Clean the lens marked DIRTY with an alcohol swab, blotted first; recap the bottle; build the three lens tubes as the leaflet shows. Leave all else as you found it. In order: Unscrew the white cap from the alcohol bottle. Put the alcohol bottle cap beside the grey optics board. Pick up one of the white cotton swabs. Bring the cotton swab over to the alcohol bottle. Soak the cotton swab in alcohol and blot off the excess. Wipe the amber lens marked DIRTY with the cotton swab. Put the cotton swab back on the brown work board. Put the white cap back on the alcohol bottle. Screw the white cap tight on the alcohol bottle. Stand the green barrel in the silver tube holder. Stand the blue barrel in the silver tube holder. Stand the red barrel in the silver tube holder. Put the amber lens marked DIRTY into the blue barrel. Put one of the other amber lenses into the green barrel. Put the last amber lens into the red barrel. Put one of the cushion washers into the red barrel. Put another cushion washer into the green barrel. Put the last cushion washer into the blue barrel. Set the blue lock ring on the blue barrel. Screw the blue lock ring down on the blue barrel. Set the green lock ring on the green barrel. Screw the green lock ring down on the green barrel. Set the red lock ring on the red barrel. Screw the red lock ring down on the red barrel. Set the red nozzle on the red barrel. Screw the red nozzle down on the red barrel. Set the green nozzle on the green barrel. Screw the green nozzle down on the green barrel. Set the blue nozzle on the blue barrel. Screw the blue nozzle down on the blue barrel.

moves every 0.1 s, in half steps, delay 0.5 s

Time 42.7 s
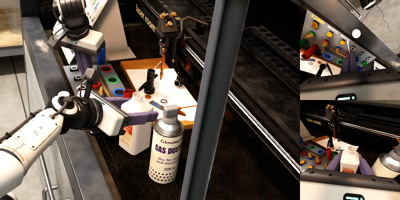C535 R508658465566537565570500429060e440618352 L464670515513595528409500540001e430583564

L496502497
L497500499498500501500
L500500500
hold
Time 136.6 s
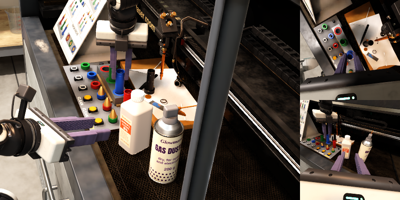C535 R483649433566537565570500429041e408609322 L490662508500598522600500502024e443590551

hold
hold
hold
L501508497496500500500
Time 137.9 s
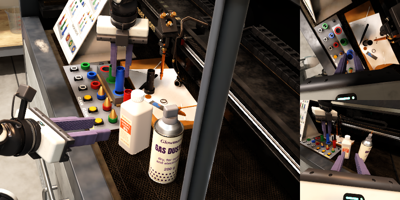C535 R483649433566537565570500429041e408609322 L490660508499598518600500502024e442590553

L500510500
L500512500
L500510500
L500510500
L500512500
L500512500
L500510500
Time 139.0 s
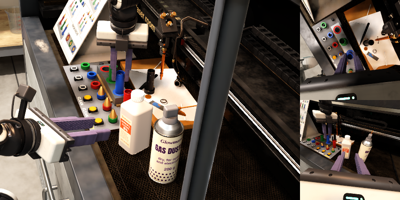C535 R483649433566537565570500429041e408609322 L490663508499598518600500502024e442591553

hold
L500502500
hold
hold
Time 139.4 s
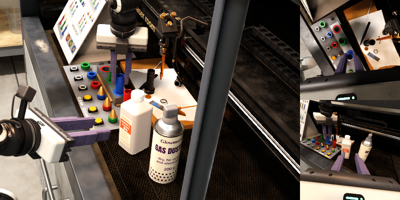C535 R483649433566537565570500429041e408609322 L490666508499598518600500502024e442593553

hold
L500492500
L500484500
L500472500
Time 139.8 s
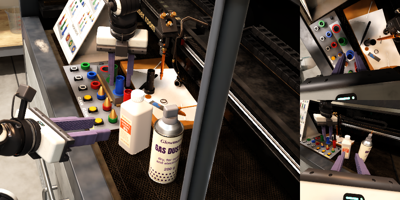C535 R483649433566537565570500429041e408609322 L490667508499598518600500502036e442593553

L502464495
L510466475491500500500
L519476453482500500503
L526490445479500499500
L526500447481500498500
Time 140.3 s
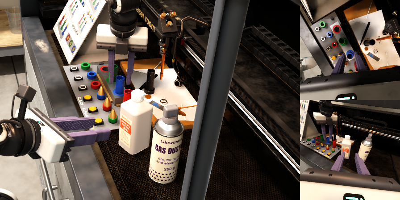C535 R483649433566537565570500429041e408609322 L490665508499598518600500502036e442592553

L516504461488500499500
L509504478493500499500
L506502486495500498500
hold
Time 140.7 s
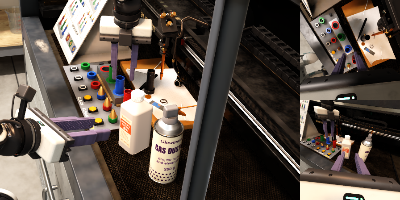C535 R483649433566537565570500428041e408609322 L492659502499599511600500502036e443591551

L501500497
hold
hold
L502520499
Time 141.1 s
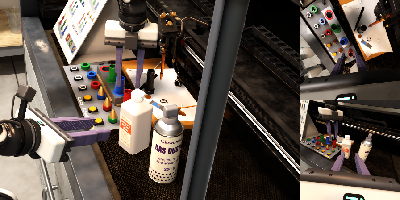C535 R483649433566537565570500428041e408609322 L496659493500600501600500502039e445592548

L502538499e504512498
L502540499e502508499
L500534500
L499524498
L500514500
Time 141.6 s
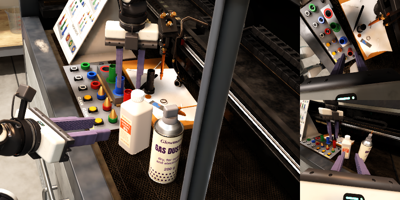C535 R483649433566537565570500429041e408609322 L496659493500600500600500502039e445593547

hold
hold
L500500500498500501477
hold
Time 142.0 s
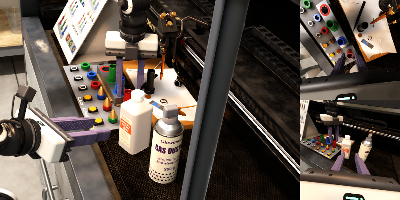C535 R483649433566537565570500429041e408609322 L497667492500600501600500502039e446595547

L500500500500500500500
hold
hold
hold
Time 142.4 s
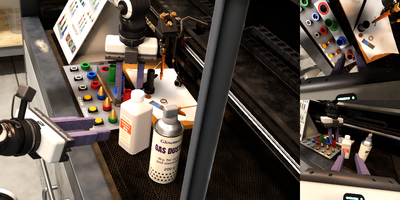C535 R483649433566537565570500429041e408609322 L497669492500600501600500502039e446596547

hold
hold
L500494500
L500486500
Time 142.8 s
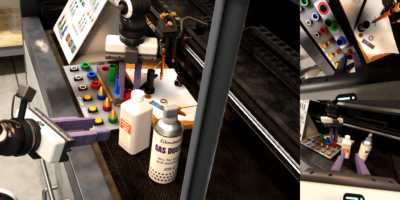C535 R483649433566537565570500429041e408609322 L497669492500600500600500502024e446596547

L500478500
L499466503
L497440508
L493416517
L483408542
L471414568
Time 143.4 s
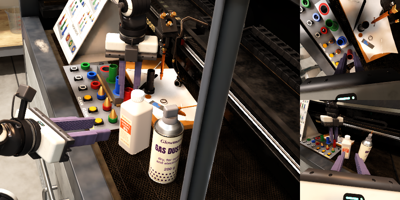C535 R483649433566537565570500429041e408609322 L497667492500600500600500502024e446595547

L461432588
L456456602
L453486608
L452512610e428518571
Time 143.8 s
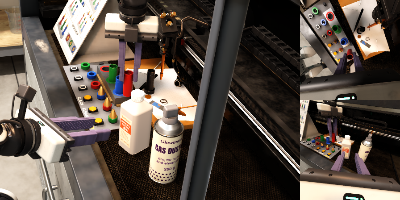C535 R483649433566537565570500429041e408609322 L495653495500600500600500502024e444590549

L456540602e429528564
L463562585e440534550
L475568554
L488558526
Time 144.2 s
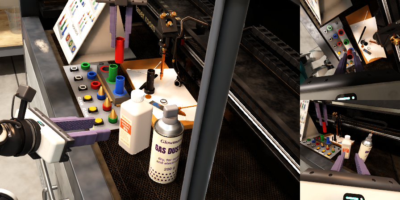C535 R483649433566537565570500429041e408609322 L487640515501600500600499502024e433586562

L495540509
L499522503
hold
hold
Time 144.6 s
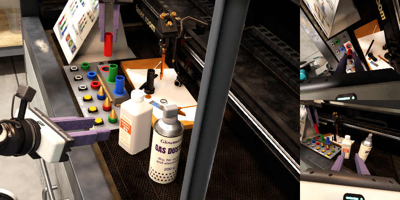C535 R483650433566537565570500429041e408609322 L479650536500600500600500502024e418592576

hold
hold
hold
L500502500
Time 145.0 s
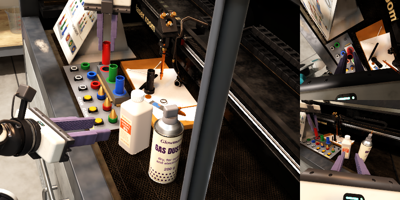C535 R483649433566537565570500429041e408609322 L478657538500600500600500502024e415596579

L502506499
L502510499
L500512500
L500512500
L500510500
L500510500
L500510500
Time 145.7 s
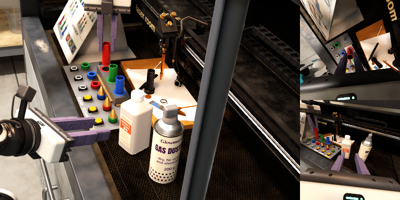C535 R483649433566537565570500429041e408609322 L478658538500600500600500502024e415596579

L500510500
L500510500
L500510500
L500510500
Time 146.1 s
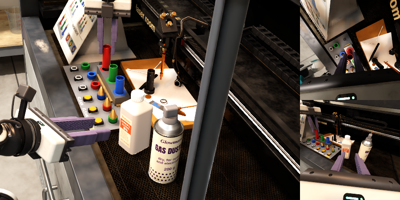C535 R483649433566537565570500429041e408609322 L478660538500600500600500502024e415597579

L500510500
L500510500
L500510500
L500510500
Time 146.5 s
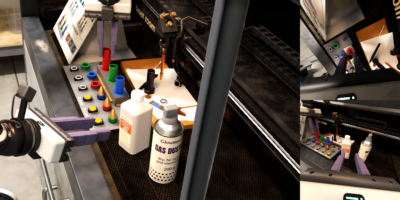C535 R483649433566537565570500429041e408609322 L478663538500600500600500502024e415598579

L500510500
L500510500
L500508500500500500512
hold
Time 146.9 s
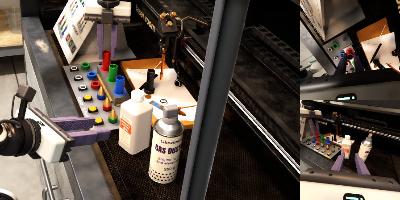C535 R483649433566537565570500429041e408609322 L478665538500600500600500502024e415598579

hold
hold
hold
hold
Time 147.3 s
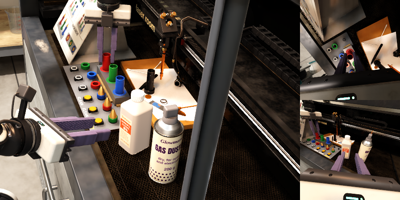C535 R483649433566537565570500429041e408609322 L478667538500600500600500502024e415599579

hold
hold
L500492500
L500482500
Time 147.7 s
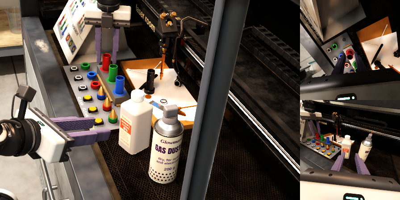C535 R483649433566537565570500429041e408609322 L478668538500600500600500502036e415599579

L500472500
L500464496500504500500
L501464470500524500500
L501472444500546500497e527482482
L502482412500560500500e543478470
L500492391500566500500
L500500382500564500500
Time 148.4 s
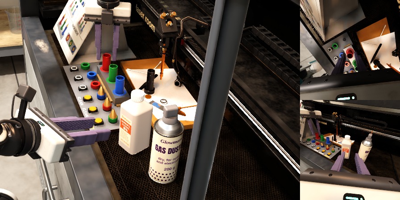C535 R483649433566537565570500429041e408609322 L478664538500600500600500502036e415598579

L502508381498562501500
L503516383498560501500
L502524386498558501500e561498430
L503536392497556499500
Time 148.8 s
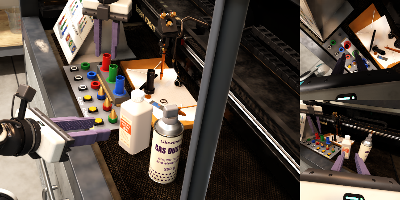C535 R483649433566537565570500428041e408609322 L478658529500600500598500479036e421595575

L501546406499552498500
L501548435499540498500
L501542462497526499500
L501532484
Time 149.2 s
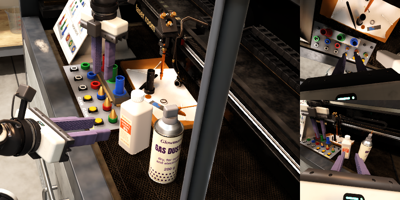C535 R483649433566537565570500428041e409609322 L478660500500600501572501431033e436593562

L502520495500502500500
L499512498500500500500
hold
L500502500
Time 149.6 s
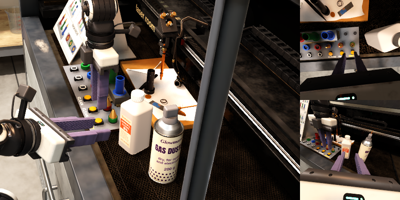C535 R483650433566537565570500428041e408609322 L478669480500600501541501409033e446596548

hold
hold
hold
L500510500
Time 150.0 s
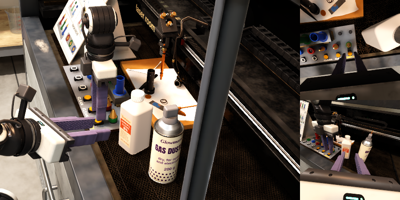C535 R483649433566537565570500429041e408609322 L478674478500600500536500407033e447599546

L500520500
L500522500
L500516500
L500510500
L500506500
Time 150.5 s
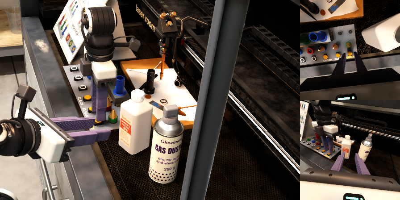C535 R483649433566537565570500429041e408609322 L478674478500600500536500407033e447599546

hold
hold
L500500500500500500483
hold
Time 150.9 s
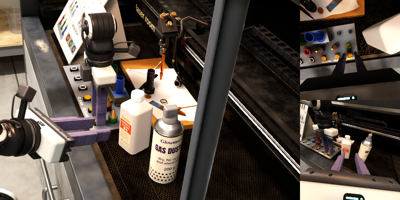C535 R483649433566537565570500428041e408609322 L478678478500600500536500407033e447601546

hold
hold
hold
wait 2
L500500500500500500496
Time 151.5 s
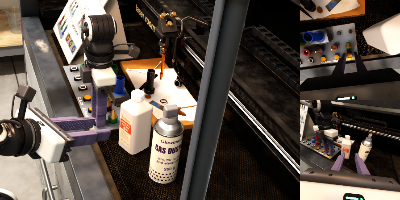C535 R483649433566537565570500429041e408609322 L478679478500600500536500407033e447601546

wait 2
L500488500
L501472502
L503446512
L509428527
L522426554
L532438578e472472538
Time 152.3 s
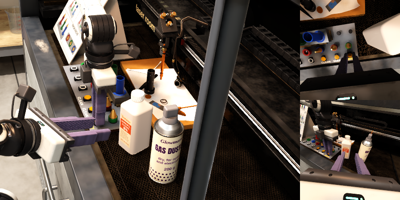C535 R483649433566537565570500429041e408609322 L478679478500600500536500407018e447601546

L536458592e469482542
L537476593e469496542
L532492578e476502532
L523502556
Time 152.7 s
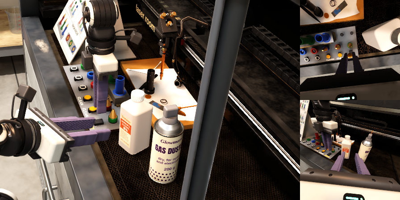C535 R483649433566537565570500429041e408609322 L479668480500600500536500407018e446597548

L513506531
L506508513
L502506504502500499500
hold
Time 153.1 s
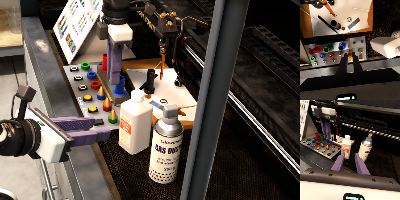C535 R483649433566537565570500429041e408609322 L487658499499600499536499407018e439593557

L500500500
hold
hold
L500508500
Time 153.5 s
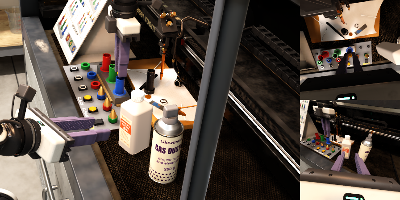C535 R483649433566537565570500429041e408609322 L490659507500600500536500407018e437594560

L500514500
L500514500
L500508500
hold
hold
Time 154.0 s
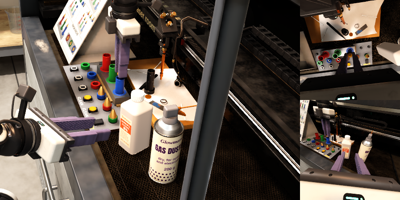C535 R483649433566537565570500429041e408609322 L490659507500600500536500407018e437594560

hold
L500500500500500500510
L500500500500500500509
hold
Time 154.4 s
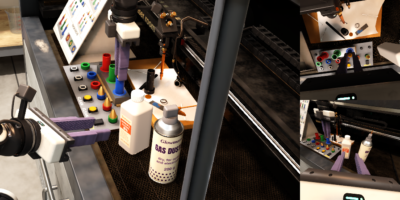C535 R483649433566537565570500429041e408609322 L490662507500600500536500407018e437595560

hold
hold
hold
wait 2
L500494500
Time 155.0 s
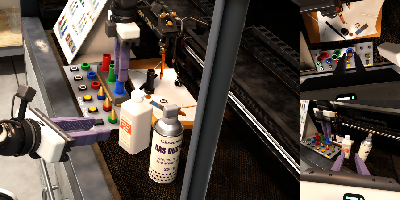C535 R483649433566537565570500429041e408609322 L490662507500600500536500407028e437595560

L497486499
L487482486
L470486470500500500503
L451502450
L438520437
L440542440
